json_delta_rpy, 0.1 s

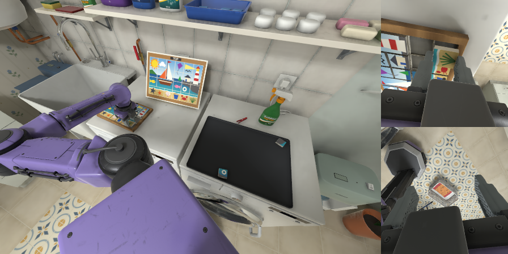R 258 -561 464, 0 0 -100, 0 -100 0, 94. L 143 630 50, -8 19 -98, -91 -42 -1, 36. Base. Head 50 52. Camera 98 58 608, 39 47 -79, 77 -64 0

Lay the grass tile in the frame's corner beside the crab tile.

{"left": {"position": {"x": -0.7, "y": 0.7, "z": -3.6}, "grip": 0.00}}
